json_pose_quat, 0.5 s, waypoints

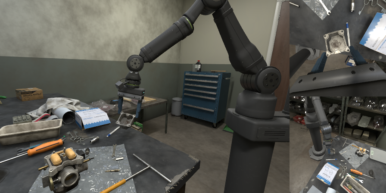R 620 36 96, 13 2 -99, 96 -26 12, 75. Camera 551 687 313, -1 -98 -21, -100 0 2
{"arm": {"position": [0.620, 0.036, 0.096], "rotation": [0.031, 0.791, 0.608, 0.058], "gripper": 0.075}}

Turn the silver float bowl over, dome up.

{"arm": {"position": [0.625, 0.032, 0.088], "rotation": [0.164, 0.690, 0.695, -0.115], "gripper": 0.065}}
